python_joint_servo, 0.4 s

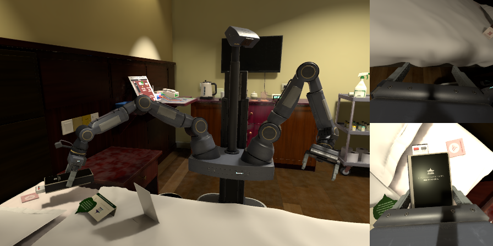R joints 46 49 8 48 -26 47 7, 547 -681 94, 30 -27 -91, -66 -75 0, 96. L joints 83 6 -1 132 58 58 45, 247 400 133, 72 -29 -63, -16 -95 26, 110. Torso joints 268. Base. Camera 1315 108 559, -94 -28 -21, -29 96 -1
right.servo_j([0.798, 0.861, 0.145, 0.842, -0.451, 0.815, 0.124])
right.gripper.move(0.096)
left.servo_j([1.441, 0.105, -0.025, 2.304, 1.013, 1.015, 0.786])
left.gripper.move(0.110)
torso.move(0.268)
base.move(0.000, 0.000, 0.000)

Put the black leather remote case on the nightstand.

right.servo_j([0.842, 0.808, 0.107, 0.919, -0.439, 0.772, 0.193])
right.gripper.move(0.086)
left.servo_j([1.441, 0.106, -0.025, 2.304, 1.013, 1.016, 0.785])
